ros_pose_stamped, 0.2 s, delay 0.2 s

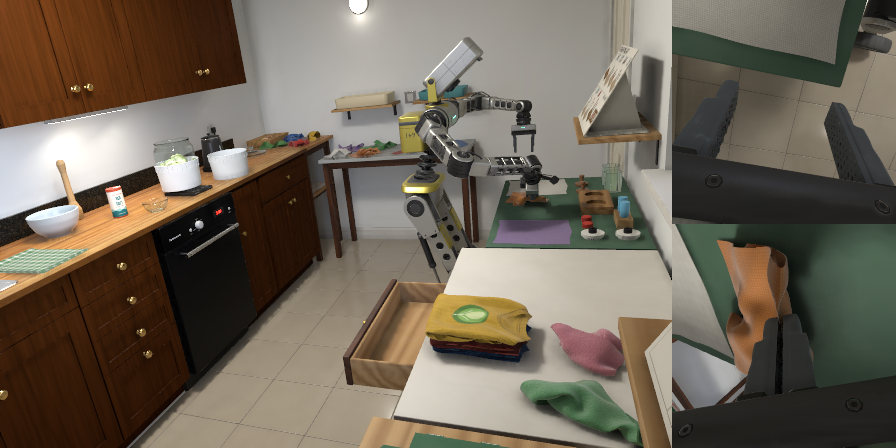R 442 -156 853, -3 63 -78, 3 -78 -63, 2. L 379 304 949, 0 -21 -98, -100 -1 0, 66. Base. Camera 567 -2294 1501, -41 86 -31, 91 39 -14
right_pose: {position: {x: 0.4424, y: -0.1562, z: 0.8525}, orientation: {x: -0.943, y: -0.017, z: 0.008, w: 0.332}}
right_gripper: {position: 0.0018}
left_pose: {position: {x: 0.3786, y: 0.3035, z: 0.9492}, orientation: {x: 0.706, y: -0.701, z: 0.073, w: 0.075}}
left_gripper: {position: 0.0660}
base: {forward: 0.0000, left: 0.0000, turn_left: 0.000}

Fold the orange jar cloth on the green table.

right_pose: {position: {x: 0.4422, y: -0.1783, z: 0.8403}, orientation: {x: -0.935, y: -0.017, z: 0.006, w: 0.355}}
right_gripper: {position: 0.0000}
